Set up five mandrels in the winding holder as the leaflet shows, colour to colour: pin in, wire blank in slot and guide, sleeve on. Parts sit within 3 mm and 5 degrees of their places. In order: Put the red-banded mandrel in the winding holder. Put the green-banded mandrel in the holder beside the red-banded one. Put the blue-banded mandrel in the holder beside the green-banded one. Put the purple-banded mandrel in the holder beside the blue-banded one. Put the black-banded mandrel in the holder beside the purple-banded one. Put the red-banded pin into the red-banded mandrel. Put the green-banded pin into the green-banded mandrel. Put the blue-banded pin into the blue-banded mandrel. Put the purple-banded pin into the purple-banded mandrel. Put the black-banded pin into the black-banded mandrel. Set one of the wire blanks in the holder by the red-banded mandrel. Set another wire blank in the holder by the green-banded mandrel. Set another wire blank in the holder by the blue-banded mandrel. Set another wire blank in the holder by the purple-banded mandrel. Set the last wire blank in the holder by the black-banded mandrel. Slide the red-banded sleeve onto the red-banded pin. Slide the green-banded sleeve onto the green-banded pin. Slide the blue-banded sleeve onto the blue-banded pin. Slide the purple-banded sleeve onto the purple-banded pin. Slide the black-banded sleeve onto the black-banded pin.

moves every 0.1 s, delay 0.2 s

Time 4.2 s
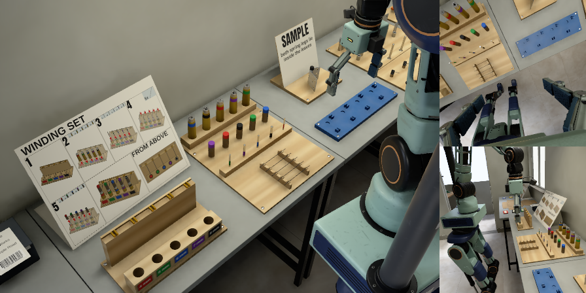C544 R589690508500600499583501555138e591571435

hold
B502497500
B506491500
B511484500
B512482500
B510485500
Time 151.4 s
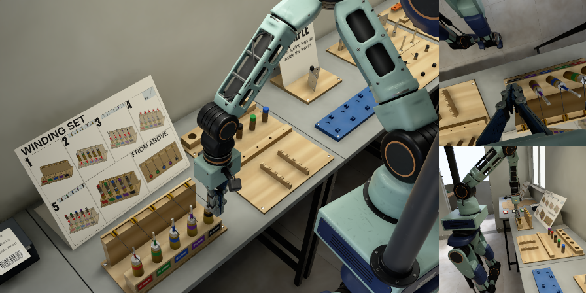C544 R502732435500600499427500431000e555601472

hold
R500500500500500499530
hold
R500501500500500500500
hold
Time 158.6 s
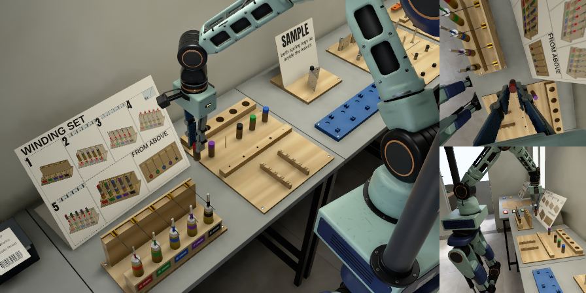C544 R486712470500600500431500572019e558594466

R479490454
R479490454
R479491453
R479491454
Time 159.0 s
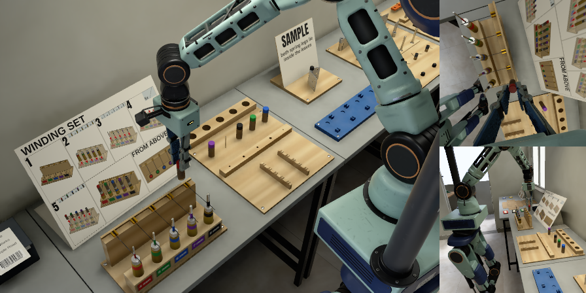C544 R476708449500600500431500572019e550594458

R479490454
R479490454
R480491455
R479491454
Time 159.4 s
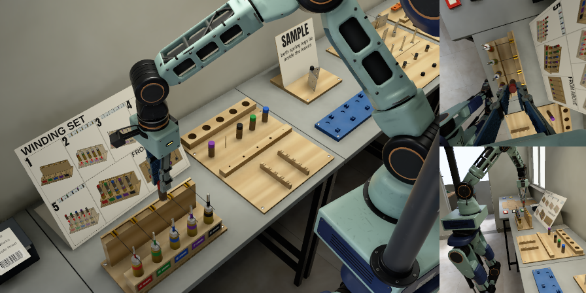C544 R467704428501600501431500572019e542595449

R479492453
R480495455e479513479
R483500463
R489508477
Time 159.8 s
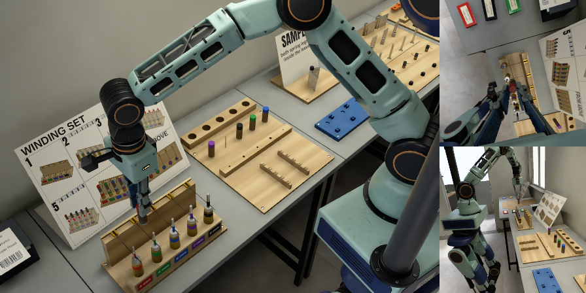C544 R459700408501600501431500572019e532600438

R494509488
R498504496
hold
hold
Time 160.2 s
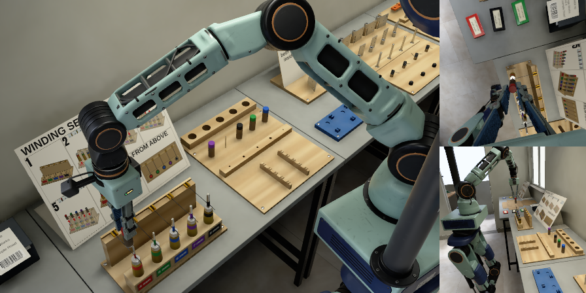C544 R454703399501600501431500572019e529603435

R500500500
R502501501
R506503504499500500500
R507505505
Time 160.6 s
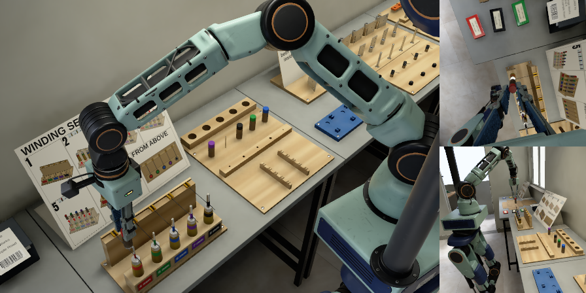C544 R454703399500600500431500572019e529603435

R503505504
R500505501
R499506499
R500509499
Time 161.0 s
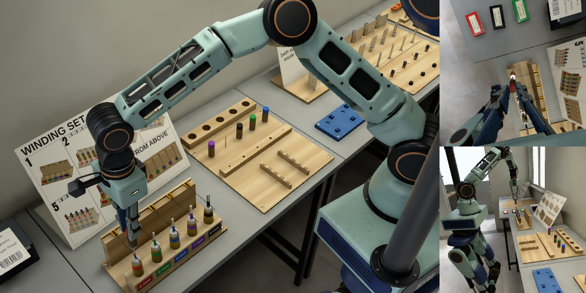C544 R456705401500600499431501572019e530603437

R500514500
R501519501
R501521501
R500518500
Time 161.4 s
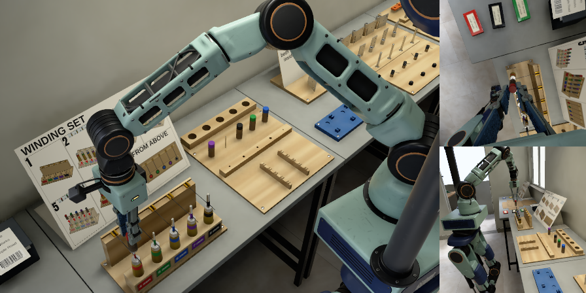C544 R456710400500600500431501572019e528605437

R500512500
R500505500
hold
hold
